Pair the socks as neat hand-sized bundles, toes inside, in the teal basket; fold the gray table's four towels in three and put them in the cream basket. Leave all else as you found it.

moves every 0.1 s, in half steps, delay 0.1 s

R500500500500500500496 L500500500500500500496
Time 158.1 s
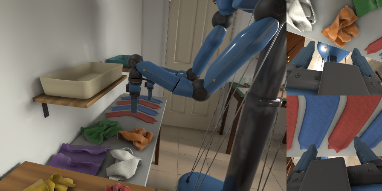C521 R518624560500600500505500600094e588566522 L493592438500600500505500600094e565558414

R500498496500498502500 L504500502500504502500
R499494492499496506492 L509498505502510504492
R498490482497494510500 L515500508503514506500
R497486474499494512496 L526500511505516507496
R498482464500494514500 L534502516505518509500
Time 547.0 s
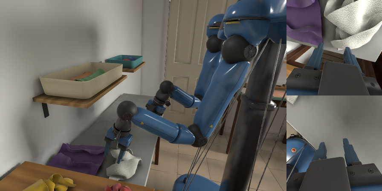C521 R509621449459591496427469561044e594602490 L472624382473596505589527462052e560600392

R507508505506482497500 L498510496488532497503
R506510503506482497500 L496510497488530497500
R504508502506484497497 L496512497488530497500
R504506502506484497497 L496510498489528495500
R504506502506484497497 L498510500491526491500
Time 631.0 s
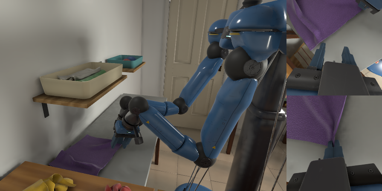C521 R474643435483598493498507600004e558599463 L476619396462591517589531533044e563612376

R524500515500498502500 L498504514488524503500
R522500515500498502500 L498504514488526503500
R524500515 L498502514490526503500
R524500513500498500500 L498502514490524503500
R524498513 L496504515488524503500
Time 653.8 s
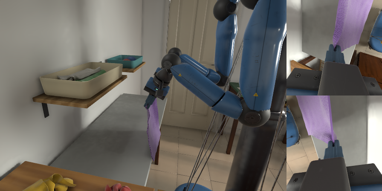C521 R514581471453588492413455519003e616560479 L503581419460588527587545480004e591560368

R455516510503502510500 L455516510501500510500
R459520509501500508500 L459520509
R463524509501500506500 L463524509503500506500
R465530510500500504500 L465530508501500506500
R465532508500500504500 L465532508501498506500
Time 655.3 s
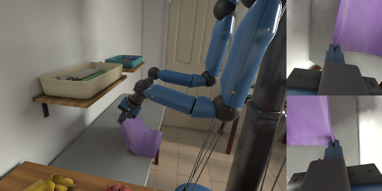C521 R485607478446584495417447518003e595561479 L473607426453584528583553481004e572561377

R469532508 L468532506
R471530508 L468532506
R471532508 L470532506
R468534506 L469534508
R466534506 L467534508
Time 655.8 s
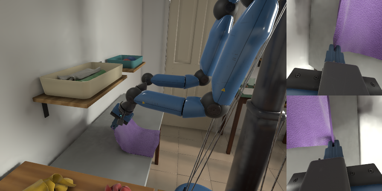C521 R475617480445584495417447518003e586559479 L463617429453584528583553481004e563559381

R467534508 L469534508
R471532508 L471532508
R475526507 L474526505
R482518504 L482518502
R490512503 L490512501
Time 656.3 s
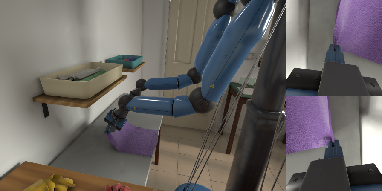C521 R467625482445584495417447518003e576557480 L456625430453584528583553481004e554557384

L494504501
R500500500
hold
hold
R496502500500500502500 L496502500500500502500
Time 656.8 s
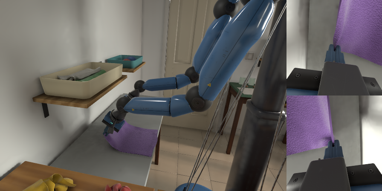C521 R466626482445584495417447518003e576556480 L455626430453584528583553481004e553556384

R490504503500500504500 L490506503502500504500
R482508504501500506500 L484508504503500506500
R478512505501500506500 L478510505501500506500
R478514505501500506500 L476514505501500506500
R478514505503500506500 L478514505501500506500
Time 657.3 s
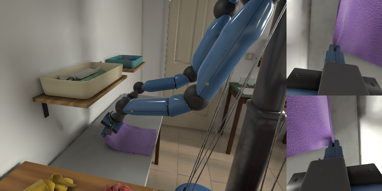C521 R462629483442581495419444518003e571555481 L451629431450582529581556482004e549554386

R482508504 L482508504501500506500
R488504503500500504500 L490504503
L496502500
R500500500 L500500500
R502500500
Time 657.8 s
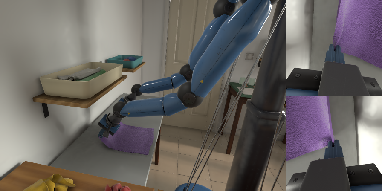C521 R459630484440580496421441518003e568553481 L447631432448580530579558482004e546553387

hold
L500498500502500502500
R504492500500500504500 L504492500502500504500
R508484497501500506500 L508486497501500506500
R514480496503500508500 L514480496501500508500
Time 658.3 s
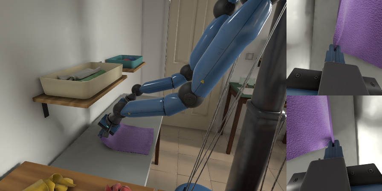C521 R459630483439579496422440518003e571554481 L448630432447579530578559482004e549554386

R518478496503500508500 L518478496501500508500
R524482495501500508500 L524482495503500508500
R528486495501500508500 L528486495503500510500
R529490492503500510500 L530490494501500510500
R531492492503500510500 L531492492501500510500
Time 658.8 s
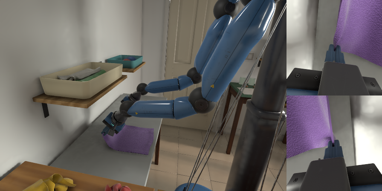C521 R465625482433574497426434517003e582558479 L454625431441574531574565483004e560558382

R533496492501500508500 L533496492503500508500
R531502492501500508500 L533502492503500508500
R529510492501500508500 L530508494501500508500
R529514492501500506500 L530514494501500506500
R530518494501500506500 L528518495503500506500
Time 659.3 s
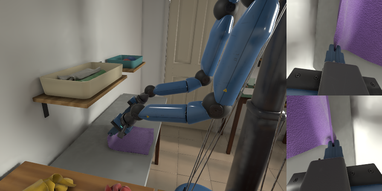C521 R475626480428569498432429516003e593560479 L463626429436569533569571484004e570560378

R528520495501500506500 L527520493501500506500
R526518495 L525520493501500506500
R526518495502500504500 L526520495
R523520493503500506500 L524520495502500504500
R523524493 L524522495500500504500
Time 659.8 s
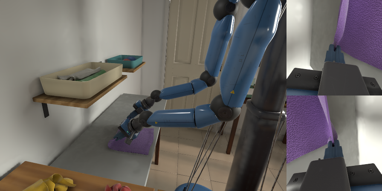C521 R482632478425566499435426515003e599561478 L470632427433566533566574485004e576561376

R524524495500500504500 L524524495500500504500
R522524495500500504500 L521524493501500506500
R520524496500500504500 L519522494
R518520496 L518520496500500504500
R512514497500500502500 L512514499
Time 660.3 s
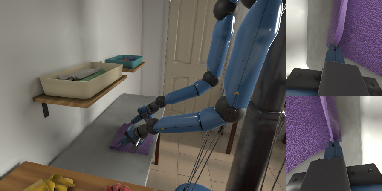C521 R488638477423564500437424514003e602561478 L476638426431564534563576486004e578561374

R506508499 L508508499
R502504500 L502504500
hold
hold
hold
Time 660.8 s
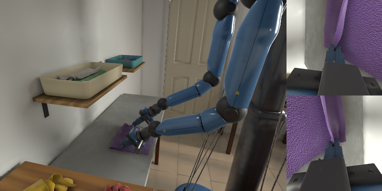C521 R488639477423564500437424514003e602561478 L477640426431564534563576486004e579561374

R502498500500500502510 L502498498500500500510
R502500500 L504500498500500500509
L506502499
R502500500500500500517 L506500499500500502516
R502502500 L504500498
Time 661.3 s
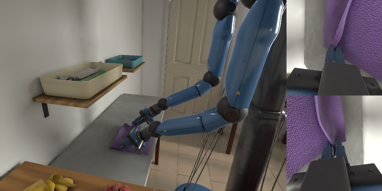C521 R489640477423563500437423514020e603561478 L478640425430563534563577486014e579561374

L504500500
L502500500
hold
hold
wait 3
R510496497 L510496497500500500503
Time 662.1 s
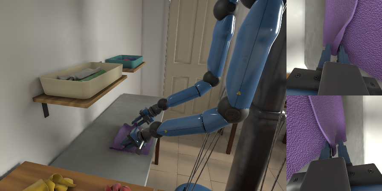C521 R489640477422563500437423514020e603561478 L478640425430563534562577486020e580561374

R522490495500500500504 L520492496500500500504
R532486494 L530486494
R537482491500500500510 L533482492500500500510
R537480491499500494500 L537480491499500494500
R535478494498500486506 L535478492496498486506
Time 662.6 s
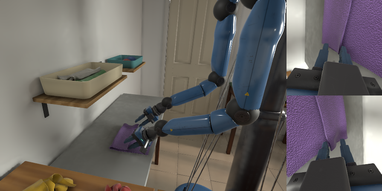C521 R498635475425566500435426515036e613561479 L487635423432566533565574485036e588561369

R534478494497502478500 L535478492493498479500
R534480494497504472504 L535480494491498473504
R534488494496504468500 L535488494490498471500
R532496494496502470500 L534496494490498471500
R530502494497502472500 L531502492491498473500
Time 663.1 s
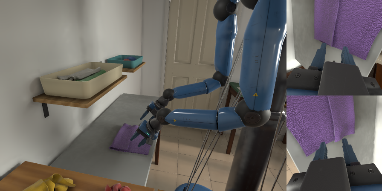C521 R508632473444583499418446519040e617560479 L497632421451583525582554481040e592560367

R528506497497502472500 L530504494491498473500
R526506497497500472500 L528506495489498473500
R526506497499500472503 L526506495489498473504
R524506497499502472500 L526506495491498475500
R520506498497502474500 L522508495493498477500
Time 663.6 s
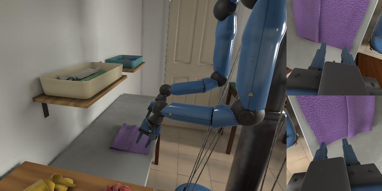C521 R515633472468595497407469521040e612561479 L504634419472595516593531479040e588561369

R518510498497502476500 L518510496491500477500
R516512498499502476500 L518512496491500479500
R514516498499500478500 L516514498492498481500
R512518499500500480500 L514520496492498481500
R510518499500500484500 L510516499494500485500
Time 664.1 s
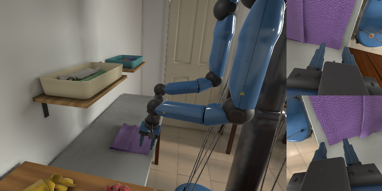C521 R519638472488599497403489522043e604561478 L509638418491599508597511478044e581561373

R506512499499500488500 L508512499495500489500
R504506500 L504506500
hold
hold
R502506498500500498500 L500506500500500498500
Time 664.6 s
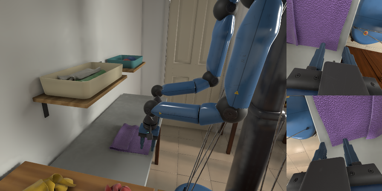C521 R519639471492600496403493522043e602561478 L509639418494600507597507478044e579561374

R502514498 L498514500
R500520500500500498500 L496520500500500498500
R500522500 L498522500
R502518500 L500518500
R500514500 L500514500
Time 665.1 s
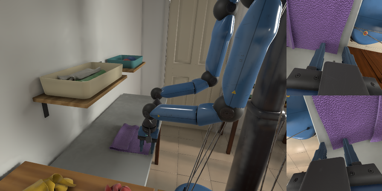C521 R520645471493600496403494522043e600561478 L509645418496600506597505478044e577561376

R500510500 L500510500
R500506500 L500508500
R500504500
hold
R500502500500500498500
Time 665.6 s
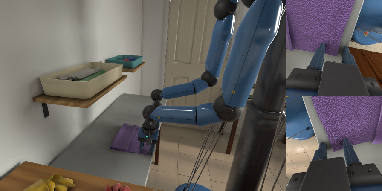C521 R519646471493600496403494522043e599561478 L509645418495600506597506478044e576561376

hold
hold
R498502500500500500490 L498504500500500498489
R496504500500500500479 L496504500500500498478
R490502501 L490504501
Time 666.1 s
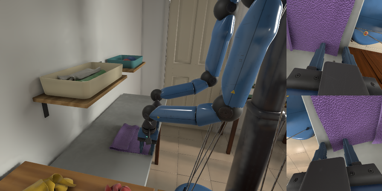C521 R519646471493600496403494522039e598561478 L509645418496600506597505478044e576561376

R486504504500500500472 L486504504500500500467
R488504503500500498500 L486504504
R488504503500500498494 L490506501500500498490
R490504503500500500494 L494506501500500498493
R494504503 L494506501500500500494
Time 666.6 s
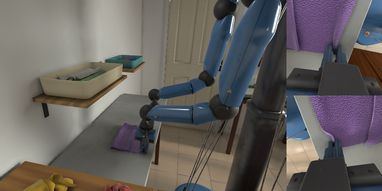C521 R516645472493600496403494522004e595561478 L505645419496600506597506478013e573561378

R496506502 L496506500500500500494
L498506498500500498492
L500506498500500498493
L502506498
hold
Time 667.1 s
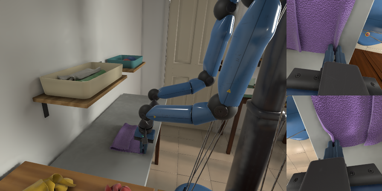C521 R515645472493600496403494522004e595560478 L505645419496600507597506478008e572561378

hold
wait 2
R498498502 L502500498
R498490502 L500490498
R496482502 L498480500
R494472501 L496472500
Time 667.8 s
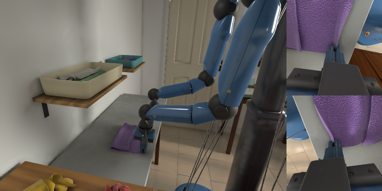C521 R515644472493600496403494522004e595561478 L504644419496600507597506478005e573561378

R494470501 L494470501
R492472501 L490470501
R486472504 L484470502
R482472504 L480470504
R478474505 L476472505
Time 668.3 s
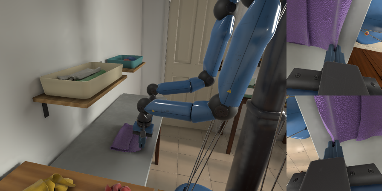C521 R512635473493600496403494522004e594560478 L501635420496600507597505478005e572560378

R476476505 L474476505
R476478505 L474478505
R476482505 L474480505
R472484505 L470482506
R470486506 L468484506
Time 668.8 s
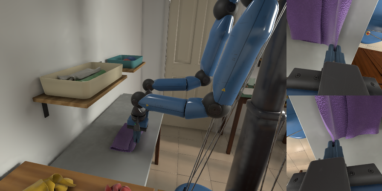C521 R505629474493600496403494522004e588559478 L493629422496600507597505478005e566559381

R468488506 L466488506
R469492508 L466492506
R469496508 L467496508
R470500506 L469500508
R470506506500500498500 L469506508
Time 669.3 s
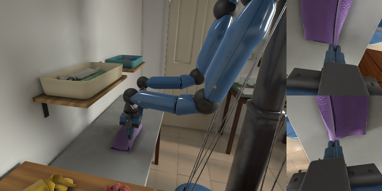C521 R496628476493600496403495522004e579557478 L484627424496600507597505478005e557557385

R469510508 L467510508
R471512508 L466512506500500498500
R472514505500500498500 L468514506
R476514505 L474516505498500498500
R478514505500500498500 L480516504
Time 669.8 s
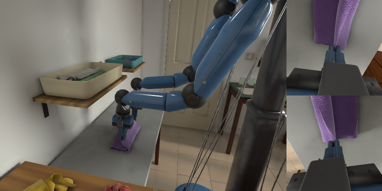C521 R489631477495600495402497522004e568554479 L476631425498600506598504478005e547553389

R482518504 L482520504500500498500
R484522504500500498500 L482524504500500498500
R484524504 L484524504500500496500
R486520504500500498500 L486522504
R490516503 L490518501
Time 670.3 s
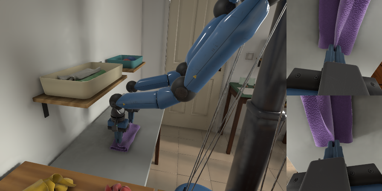C521 R484637478498600495402499522004e559549479 L471637427501600505598501478005e538548393

R494510501500500498500 L494512501
R498504500 L498504500500500500500
L500500500
hold
hold
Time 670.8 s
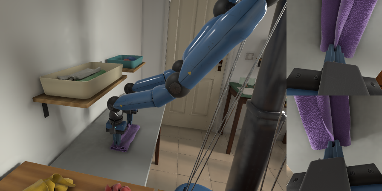C521 R483639479499600495402500522004e556547480 L470639427501600505598500478005e535546394

L502496500
L506494499
L512490497
L514486496
L514488496
